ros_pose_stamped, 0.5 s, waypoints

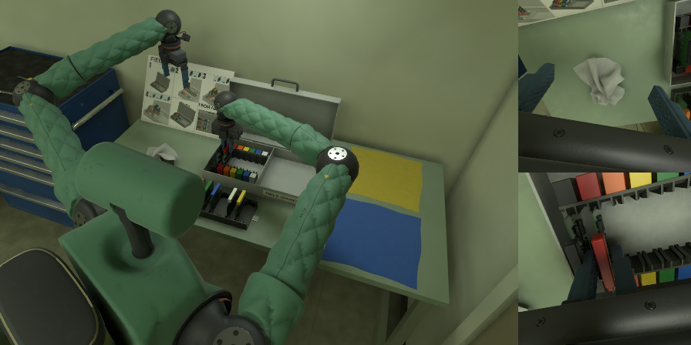R 640 405 939, 0 0 -100, 41 -91 0, 18. L 605 651 1160, 0 0 -100, 0 -100 0, 110. Base. Camera -92 -423 1835, 55 49 -68, 69 -72 3
right_pose: {position: {x: 0.6396, y: 0.4052, z: 0.9389}, orientation: {x: -0.978, y: -0.211, z: -0.001, w: 0.001}}
right_gripper: {position: 0.0179}
left_pose: {position: {x: 0.6052, y: 0.6506, z: 1.1603}, orientation: {x: 1.000, y: 0.000, z: -0.001, w: 0.000}}
left_gripper: {position: 0.1100}
base: {forward: 0.0000, left: 0.0000, turn_left: 0.000}

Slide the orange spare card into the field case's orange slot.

right_pose: {position: {x: 0.6267, y: 0.4002, z: 0.9887}, orientation: {x: -0.978, y: -0.210, z: -0.001, w: 0.001}}
left_pose: {position: {x: 0.6054, y: 0.6505, z: 1.1602}, orientation: {x: 1.000, y: 0.000, z: 0.000, w: 0.000}}
